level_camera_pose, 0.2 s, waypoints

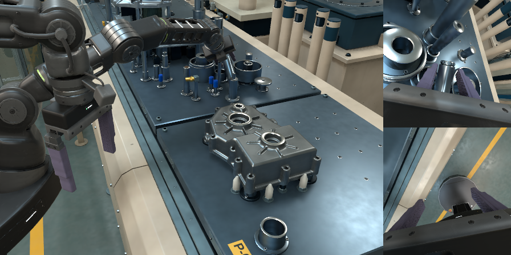R -193 413 501, 0 100 0, -41 0 -91, 110. L 138 536 1294, 34 66 67, 90 -43 -3, 45. Camera 617, 0 55 83, 100 0 0
R452603375500600500459500409110 L534634573534566567590457497045

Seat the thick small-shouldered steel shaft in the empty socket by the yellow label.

L535636575534566567590457497045
